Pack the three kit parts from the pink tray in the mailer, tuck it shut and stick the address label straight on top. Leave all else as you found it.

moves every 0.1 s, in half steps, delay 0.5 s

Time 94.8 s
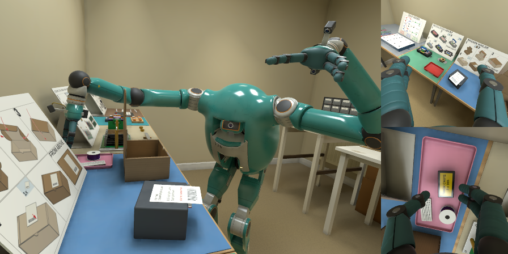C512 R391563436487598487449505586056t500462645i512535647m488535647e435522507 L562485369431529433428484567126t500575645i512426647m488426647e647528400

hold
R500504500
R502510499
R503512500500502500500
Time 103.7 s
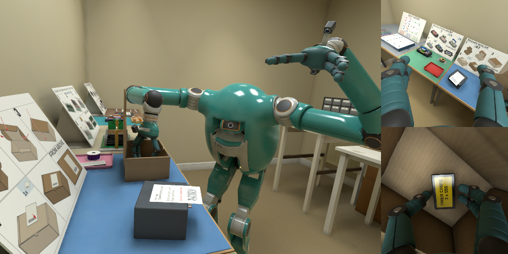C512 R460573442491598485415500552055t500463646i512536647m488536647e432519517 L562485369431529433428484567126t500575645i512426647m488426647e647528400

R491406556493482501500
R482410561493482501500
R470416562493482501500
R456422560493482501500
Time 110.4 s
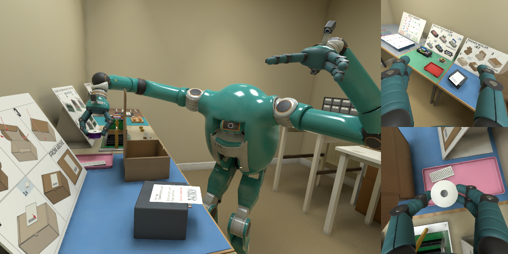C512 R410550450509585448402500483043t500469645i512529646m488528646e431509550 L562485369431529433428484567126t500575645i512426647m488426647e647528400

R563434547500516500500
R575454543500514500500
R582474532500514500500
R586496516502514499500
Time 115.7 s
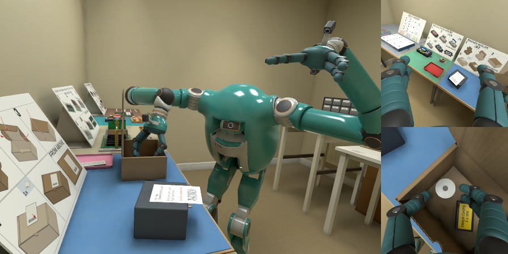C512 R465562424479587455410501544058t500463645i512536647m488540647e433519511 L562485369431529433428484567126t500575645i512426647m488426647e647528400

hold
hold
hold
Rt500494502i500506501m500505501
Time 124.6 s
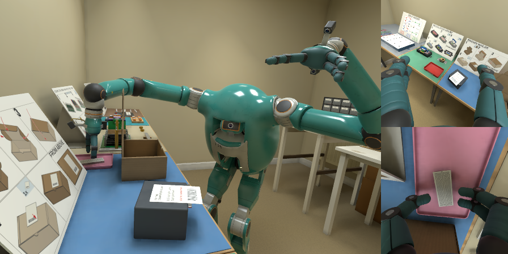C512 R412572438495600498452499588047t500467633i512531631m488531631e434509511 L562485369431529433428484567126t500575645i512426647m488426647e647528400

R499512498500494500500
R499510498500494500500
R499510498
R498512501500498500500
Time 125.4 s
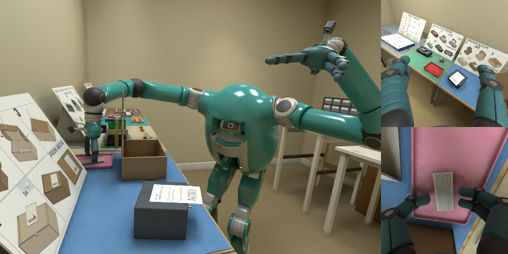C512 R412576438495600498448499585048t500467629i512532630m488532630e434510511 L562485369431529433428484567126t500575645i512426647m488426647e647528400

R500510500
R500510500
R500500500t500500501m500500501
hold
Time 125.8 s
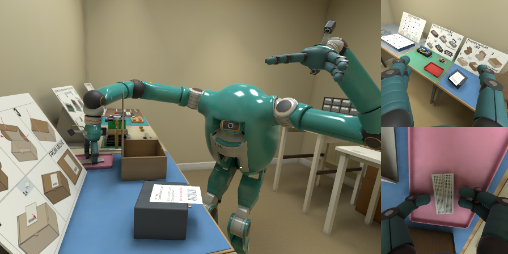C512 R411579438495600498447499585048t500467629i512532630m488532630e434511510 L562485369431529433428484567126t500575645i512426647m488426647e647528400

hold
hold
hold
hold
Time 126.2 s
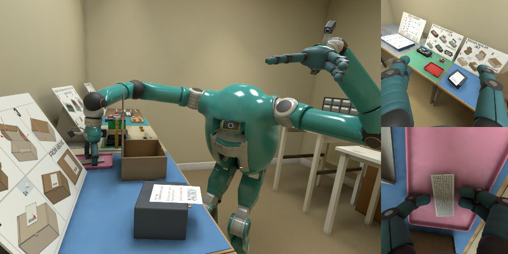C512 R411580438495600498447499585048t500467629i512532630m488532630e434512510 L562485369431529433428484567126t500575645i512426647m488426647e647528400

Rt500505500i500494500m500494500
Rt500511500i500488500m500488500
hold
Rt500504500i500495500m500495500
Rt500498499i500500499m500500499
Rt500500498i500499499m500499499
Rt500503498i500497499m500497499
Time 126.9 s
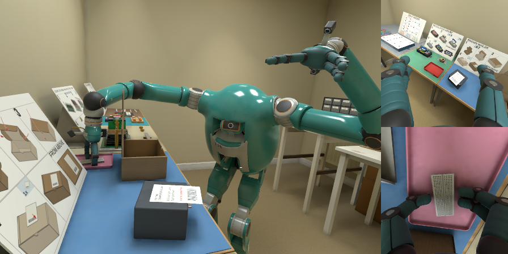C512 R411580438495600498447499585043t500469630i512529630m488529631e434512510 L562485369431529433428484567126t500575645i512426647m488426647e647528400

R500500500t500504498i500497499m500497499
Rt500505499i500495499m500495499
Rt500505499
Rt500505499
hold
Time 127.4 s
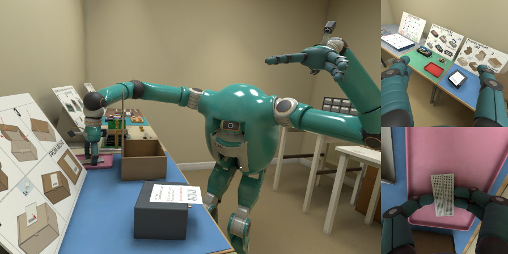C512 R411580438495600498447499585033t500473629i512524630m488524630e434512510 L562485369431529433428484567126t500575645i512426647m488426647e647528400

hold
R498472504
R497440510500498500500
R498414517499496498500
R499402524500494500500
R496396537500492500500
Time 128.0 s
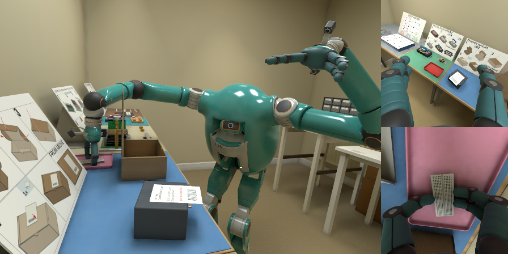C512 R411580438495600498447499585031t500474629i512522630m488523630e434512510 L562485369431529433428484567126t500575645i512426647m488426647e647528400

R497400548500492500500
R499408560502492499500
R502414567502492499500
R510420574500492500500
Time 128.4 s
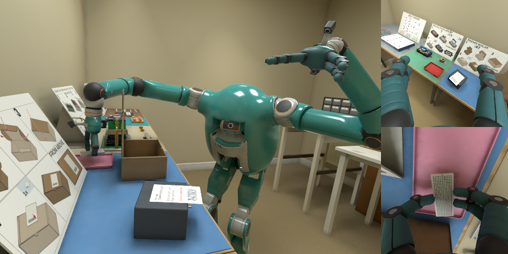C512 R411571439495600498446499584031t500474629i512522631m488523630e433507513 L562485369431529433428484567126t500575645i512426647m488426647e647528400

R517426579500490500500
R528432580502490499500e507474573
R541438577502492499500
R559448568502492499500
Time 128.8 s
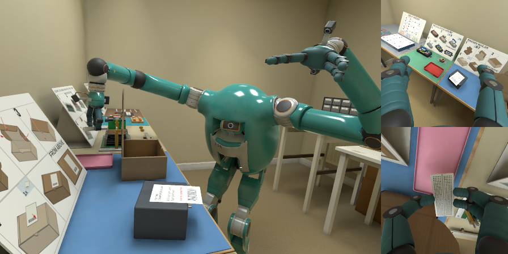C512 R411549448495600497441500581031t500474629i512522631m488523630e433499523 L562485369431529433428484567126t500575645i512426647m488426647e647528400

R572456552502492499500
R585470530502492499500
R595482507500492497500
R598496481500492497500
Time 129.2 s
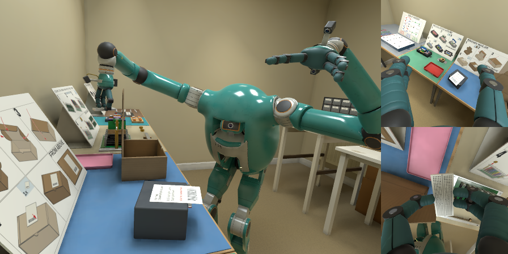C512 R413532465495600496436500577031t500474629i512522631m488523630e433493539 L562485369431529433428484567126t500575645i512426647m488426647e647528400

R599506460499490498500
R592520442500490500500e500484442
R582532432502490499500
R567544426500492497500
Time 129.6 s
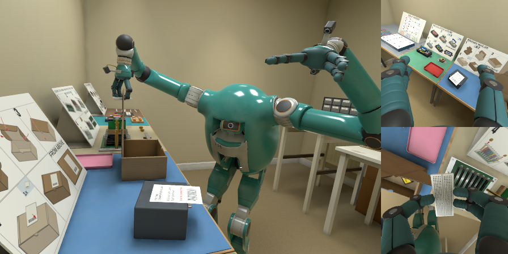C512 R430521479496600496430500572031t500474629i512522631m488523630e435491550 L562485369431529433428484567126t500575645i512426647m488426647e647528400

R553556422499492498500
R537566425499490498500
R522578429499490498500e503520436
R505588439499492498500
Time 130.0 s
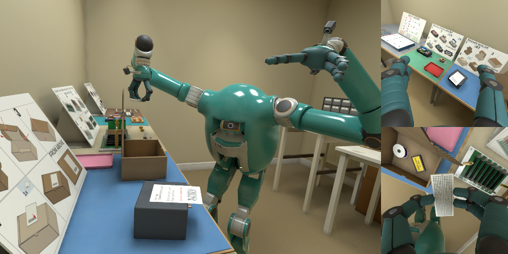C512 R448521473496600496426500567031t500474629i512522631m488523630e435489542 L562485369431529433428484567126t500575645i512426647m488426647e647528400

R494592451499492498500
R489582470497492500500
R490564485498494501500
R495536494498496501500
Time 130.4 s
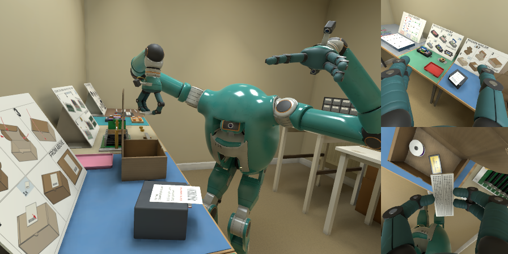C512 R463534455497600496421500562031t500474629i512522631m488523630e435490524 L562485369431529433428484567126t500575645i512426647m488426647e647528400

R499516498
hold
hold
hold
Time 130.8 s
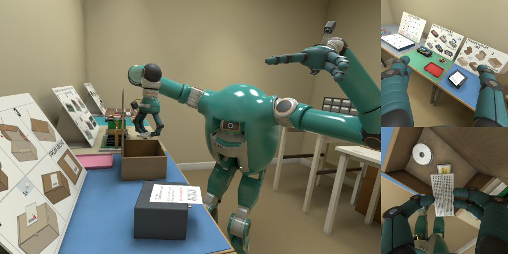C512 R462553444498600496418500557031t500474629i512522631m488523630e435497515 L562485369431529433428484567126t500575645i512426647m488426647e647528400

R500518503
R498540504
R498558504e496516501
R500562500
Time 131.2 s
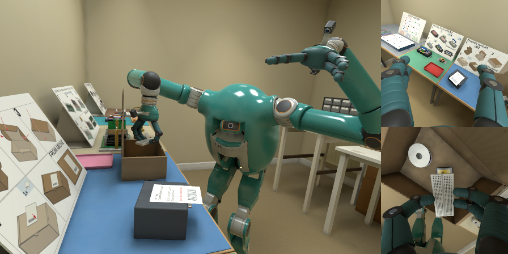C512 R462558443497600495417500555031t500474629i512522631m488523630e435499515 L562485369431529433428484567126t500575645i512426647m488426647e647528400

R500552500
R501540502
R501528502
R500520500t500504499m500497499
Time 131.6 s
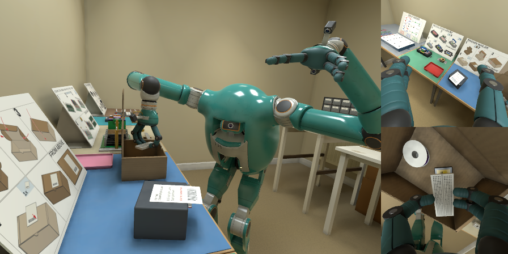C512 R461562444497600495417500555031t500474629i512522631m488523630e434501515 L562485369431529433428484567126t500575645i512426647m488426647e647528400

Rt500501500i500499500m500499500
Rt500499500i500501500m500501500
Rt500498500i500502500m500502500
Rt500497500i500504500m500504500
